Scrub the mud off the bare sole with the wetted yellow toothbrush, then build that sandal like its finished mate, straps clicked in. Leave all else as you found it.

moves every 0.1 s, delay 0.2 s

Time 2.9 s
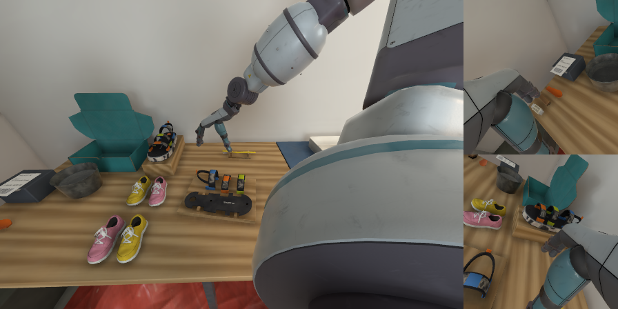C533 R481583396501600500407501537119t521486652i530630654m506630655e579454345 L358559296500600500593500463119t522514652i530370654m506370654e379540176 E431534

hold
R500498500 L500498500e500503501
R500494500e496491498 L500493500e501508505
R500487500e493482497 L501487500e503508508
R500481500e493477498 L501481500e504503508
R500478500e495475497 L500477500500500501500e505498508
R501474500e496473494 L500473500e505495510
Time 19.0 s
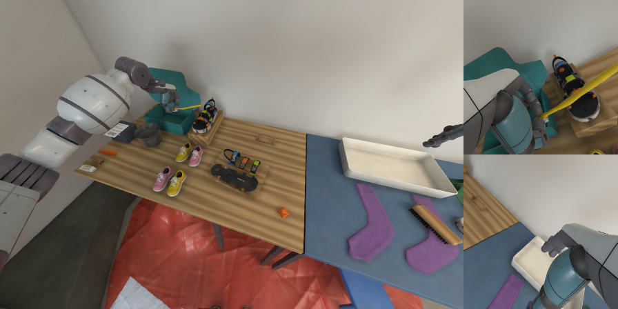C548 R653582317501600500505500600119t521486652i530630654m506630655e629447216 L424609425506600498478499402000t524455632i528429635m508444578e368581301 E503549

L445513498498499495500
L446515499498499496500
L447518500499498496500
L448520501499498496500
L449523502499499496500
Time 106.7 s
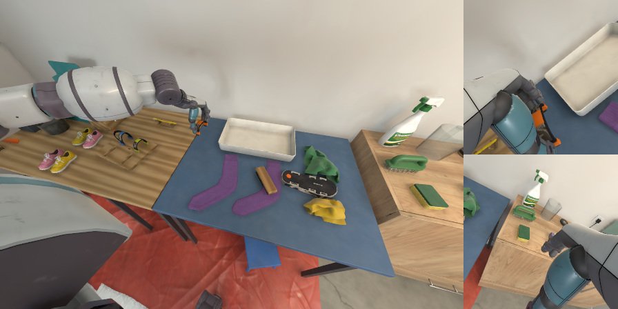C548 R675582243501600499548500588119t521486652i530630654m506630655e610447162 L465614400500600500461500408075t521490653i533395655m509395655e354549320 E529549

L553500479
L553500480
L553500480500500500500e540522528
L553501480e544519528
L552502480500499500500e546519526
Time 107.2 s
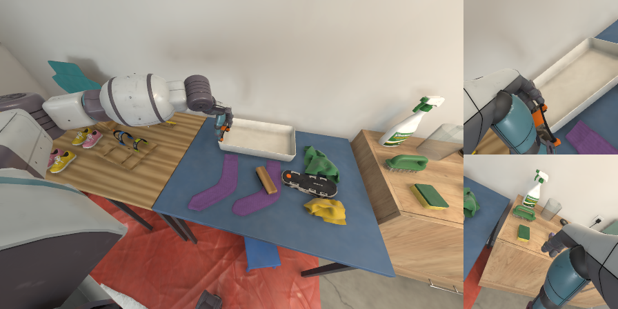C548 R675582242501600499548500588119t521486652i530630654m506630655e609446162 L493613389500600500463500407075t521490653i533395655m509395655e370560335 E529549

L552504479t502494500e549520524
L552505479e551521521
L552507478e553520519
L551508478500499500500e554518517
L551509479e555519513
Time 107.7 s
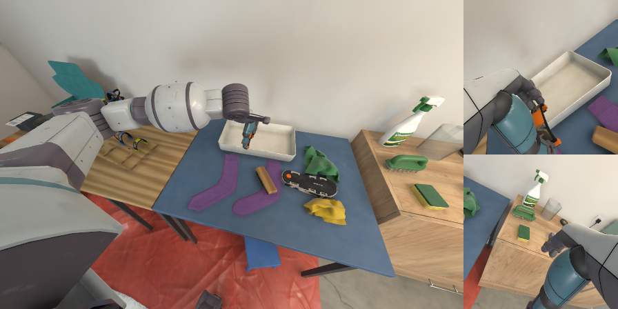C548 R675582242501600499548501588119t521486652i530630654m506630655e609446162 L521615378500600500464500407075t522490653i533395655m509395655e395571349 E529549

L551512479e555518510
L550513478t499494500e554516507
L549515478501500500500e554516504
L549515478501499500500e554516501
L549518477e553516498
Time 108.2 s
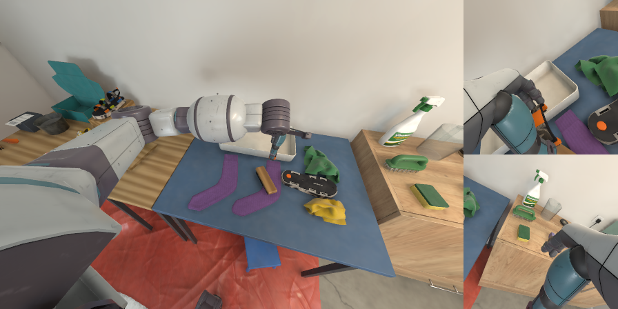C548 R675582242501600499548501588119t521486652i530630654m506630655e609446162 L549620367500600500465500406075t523490653i533395655m509395655e424580355 E529549

L549519477e551515495
L547520478e549515492
L546521478e548515490
L542521480500499499500e544513489
L536518482e537510489
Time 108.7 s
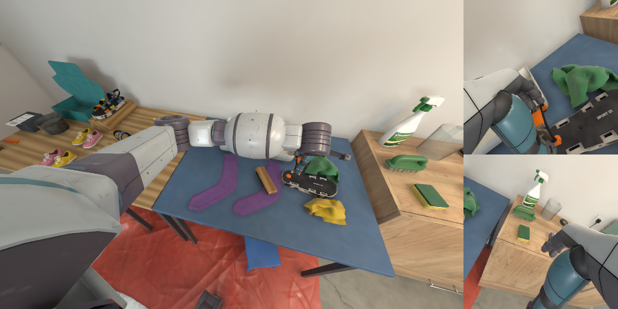C548 R675582243501600499548500588119t521486652i530630654m506630655e609446162 L575630355500600500466500406075t522490653i533395655m509395655e453589354 E529549

L525511488
L511506494
hold
hold
hold
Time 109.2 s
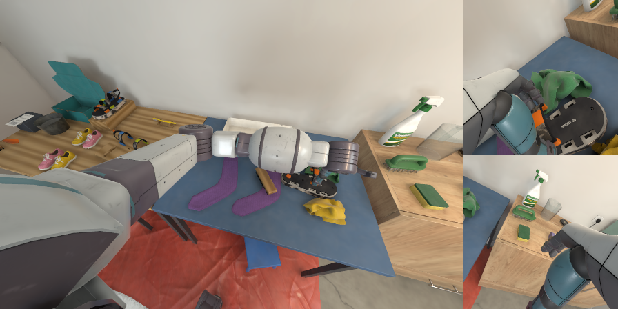C548 R675582243501600499548500588119t521486652i530630654m506630655e609447162 L591638347500600500467500406075t522490653i533395655m509395655e469594349 E529549

L515504495501501500500
L530508489502502500500
L534511487502502501500e533502490
L528512490502502500500e526501492
L517514494
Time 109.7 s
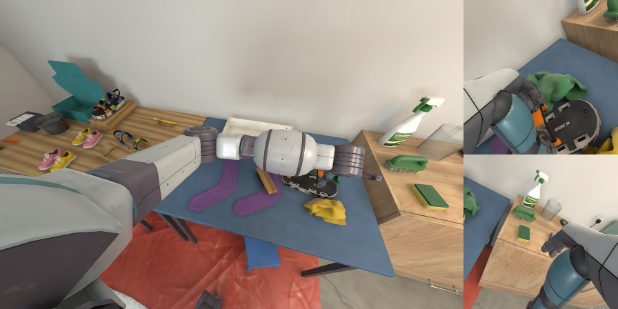C548 R675582243501600499548500588119t521486652i530630654m506630655e610447162 L597639345500600501465501406075t522490653i533395655m509395655e475595347 E529549

L507515497
L501510499500500500500
hold
hold
hold
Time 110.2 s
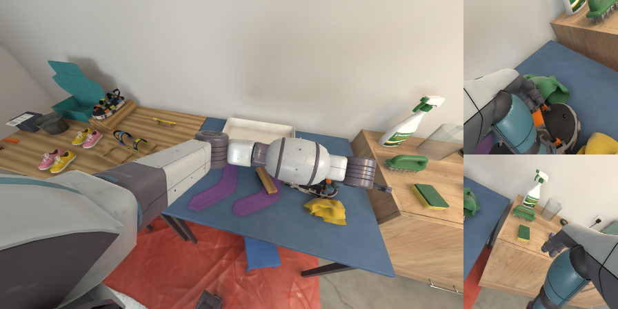C548 R675581242501600499548500588119t521486652i530630654m506630655e610446162 L605646342500600503464502407075t522490653i533395655m509395655e483597343 E529549

L501500500
L501501500
L501502500
L501503500
L500504500
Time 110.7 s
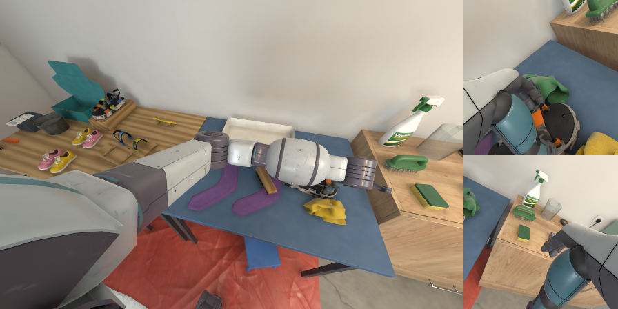C548 R675582242501600499548500588119t521486652i530630654m506630655e609446162 L605646342500600503464502407075t522490653i533395655m509395655e483597343 E529549

L500504500
L500504500
hold
L500501499
hold
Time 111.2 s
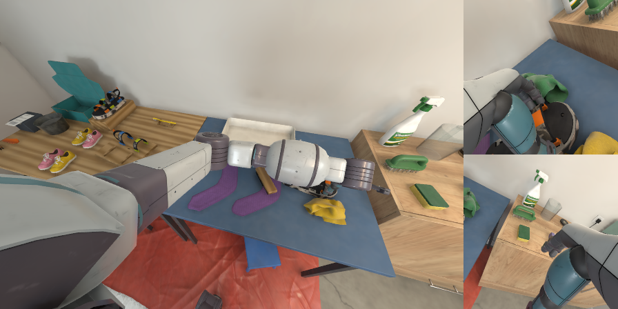C548 R675582242501600499548500588119t521486652i530630654m506630655e609446162 L605648342500600503464502407075t522490653i533395655m509395655e483598343 E529549

hold
hold
L500503500i500503500m500503499
L500505500
L500508500
L500511500
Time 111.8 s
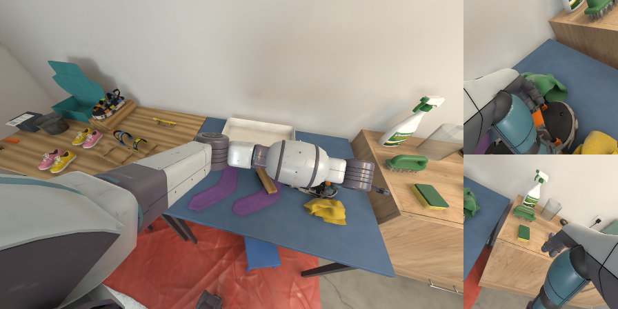C548 R675582242501600499548500588119t521486652i530630654m506630655e609446162 L605649342500600503464502407075t522490653i533395655m509395654e483598343 E529549

L500516500e499503498
L499520500
L499523500
L499525500
L499522500
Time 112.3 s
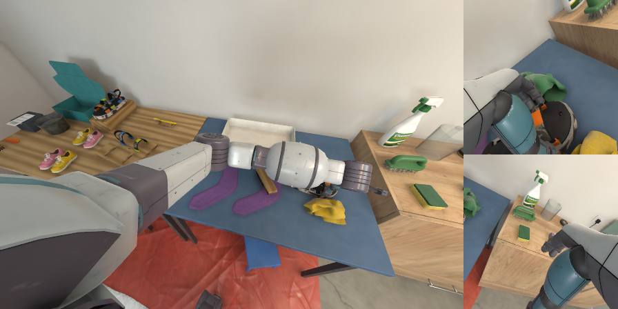C548 R675582243501600499548500588119t521486652i530630654m506630655e611447162 L606651343501600503464503407076t520491653i533395654m509395653e484598343 E529549

Lt501490500i500506500m500506501
hold
L499514500t501487500i500506500m500507501
L499513500
L499507500t501486500i500508500m500508500
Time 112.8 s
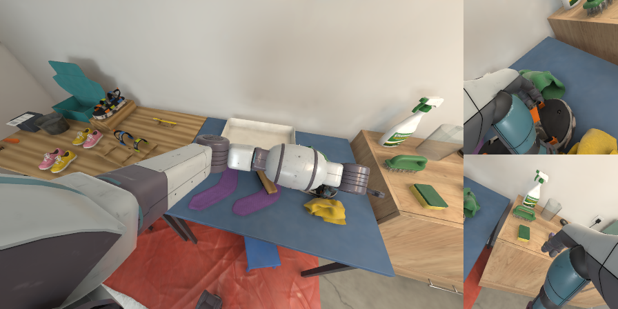C548 R675582243501600499548500588119t521486652i530630654m506630655e610447162 L606653343500600503464503407080t520493653i533393654m509393653e483600342 E529549

L499501500t501485500
L499498500t501484500m499509500
L499495500t501483500i499509500
Lt501481500m499509500
L500497500t501480500i499509500
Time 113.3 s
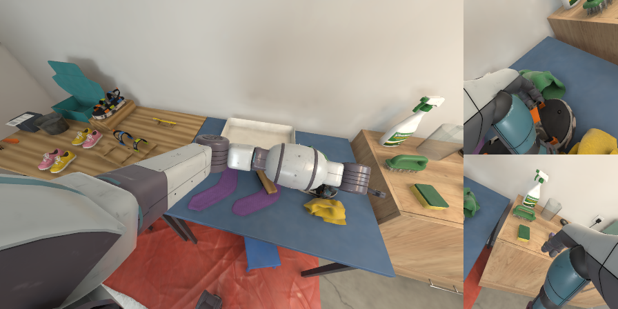C548 R675582242500600499548501588119t521486652i530630654m506630655e609446162 L605653342500600503464503407079t521493653i534393654m509393654e482599342 E529549

Lt501479499i500510500m500510499
Li500511500m500511499
Lt501484500i500508500m500508499
L500503500t500494500i500503500m500503500
L500505500t500501500i500499500m499500500
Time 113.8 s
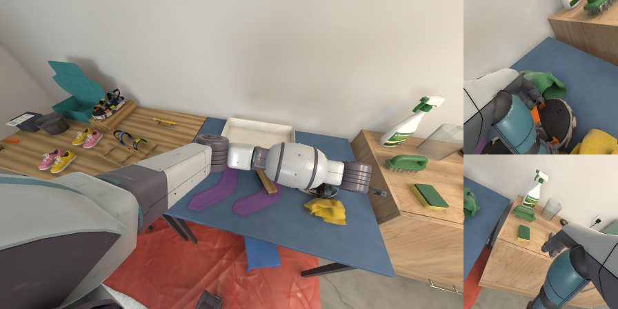C548 R675582242501600499548500588119t521486652i530630654m506630655e609446162 L605652342500600503464502407079t521493653i534394655m509393654e482599342 E529549

Lm500499500
L499498500i500499500m500498500e500496503
L498483500t500501500i500498500e500490506
L496468501t500502500i499497500m500497500e498486509
L484464503t500505500i500493500m500494500
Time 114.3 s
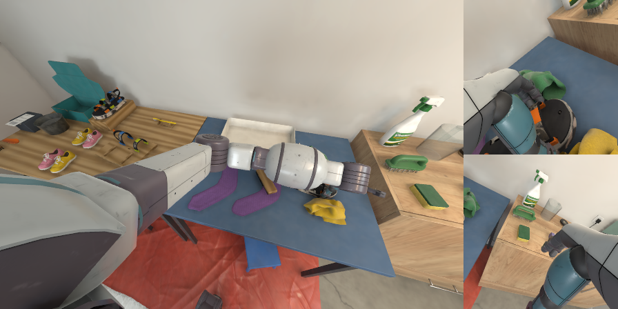C548 R675582242501600499548500588119t521486652i530630654m506630655e609446162 L605652342500600503464503407083t521495653i534392655m509391654e483599342 E529549

L470473506t500503500i500495500m500495500
L458478509e462492516
L450480511499501501500t501500500e454491516
L447482512e449491514
L446482512e448490511
